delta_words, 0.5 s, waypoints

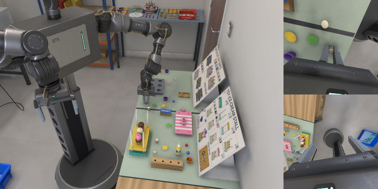R -321 583 622, 0 100 0, -94 0 -34, 110. L 12 1000 1183, 0 100 0, -99 0 17, 15. Base. Camera 1019, -1 62 78, 100 2 0

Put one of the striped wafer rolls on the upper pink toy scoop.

R right 0 L left 2 up 35 near 13 close 15 B500500500
